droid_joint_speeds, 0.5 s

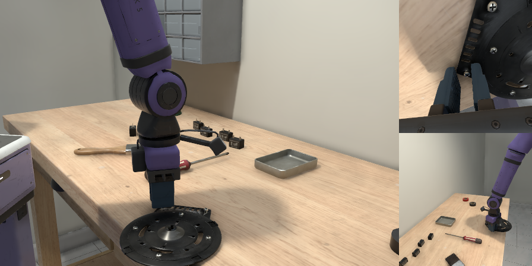R joints -12 40 10 124 -22 17 20, 694 97 28, 1 0 -100, 35 -94 0, 19. Camera 836 -494 331, -12 95 -29, 99 13 1

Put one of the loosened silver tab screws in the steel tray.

[-0.01, 0.02, -0.01, 0.00, 0.00, -0.01, 0.00, 0.83]
